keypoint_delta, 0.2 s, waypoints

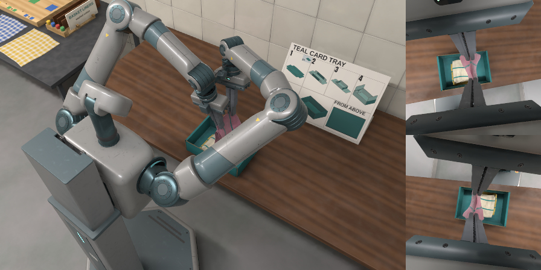R 71 1044 986, 1 97 -24, -81 15 57, 3. L 24 1043 921, 23 97 7, 81 -15 -57, 3. Base. Camera 1257, -3 77 64, 100 4 0

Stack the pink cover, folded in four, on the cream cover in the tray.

R512516489519493488527496483 L511517488518493486526496480 B500499500
